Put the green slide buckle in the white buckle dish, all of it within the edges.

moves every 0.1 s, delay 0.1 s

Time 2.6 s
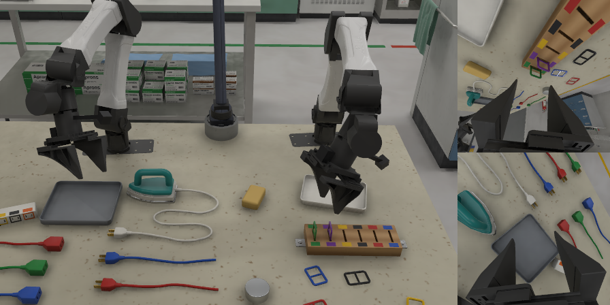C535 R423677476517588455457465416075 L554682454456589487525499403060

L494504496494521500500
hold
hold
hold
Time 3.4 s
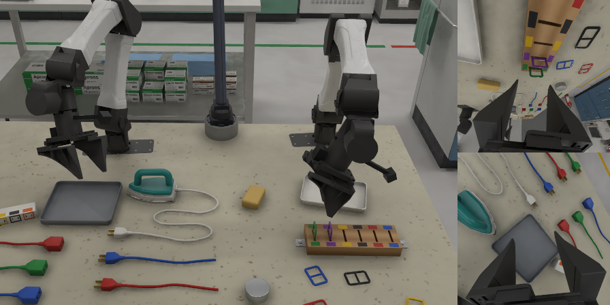C535 R423677476517588455457465416075 L553683453455589491499490401057

L481536490504502500497
L481539490
L484536491502500500497
L488530493
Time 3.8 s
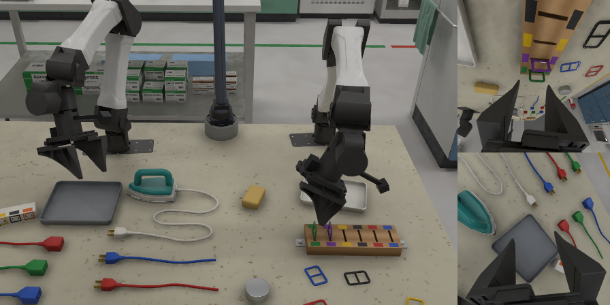C535 R423677476517588455457465416075 L549689451455589495496493400051

L492524495501499500497
L495519497
L497515498501499500497
hold
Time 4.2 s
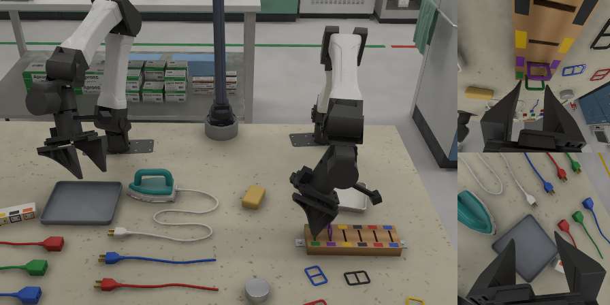C535 R423677476517588455457465416075 L546695449455589495496492400045

L498511502502499500497
hold
L498510503502499499497
hold
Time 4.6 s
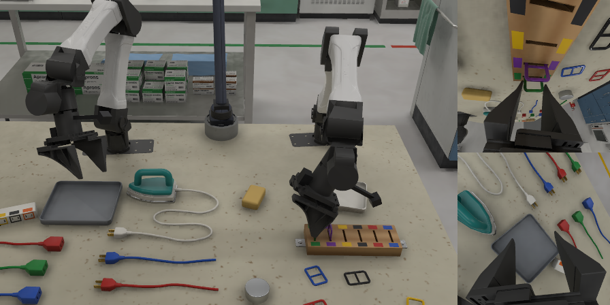C535 R423677476517588455457465416075 L546695448455589494496491400039

L498509501501500499497
hold
hold
L499495498
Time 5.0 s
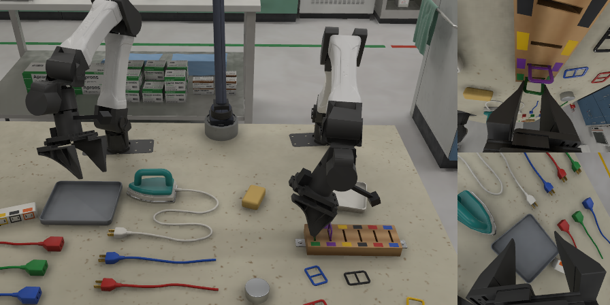C535 R423677476517588455457465416075 L546696450455589495497493400035

L499482499500500500500
L499468504501497499500
L500458512501492499500
L504459527502486499500
L510463543503480499500
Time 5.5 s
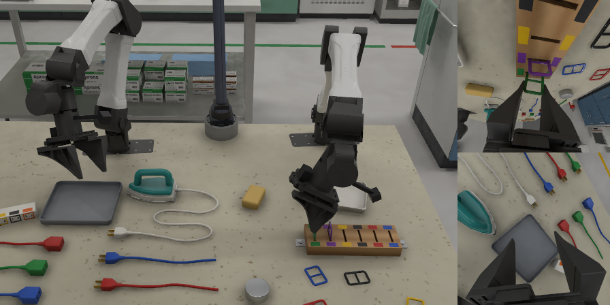C535 R423677476517588455457465416075 L546692450455589495498494400035

L516471555503475499500
L521484561505472498500
L524494558505470498500
L528499553504468498500
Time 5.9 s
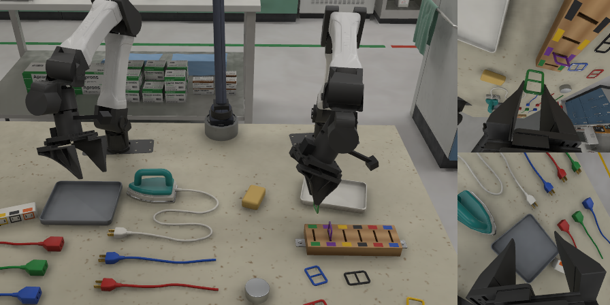C535 R423677476517588455457465417075 L549683464457589490516496401035

L531501548503468498500
L533502546502468498500
L535505545502469498500
L535508544502470498500
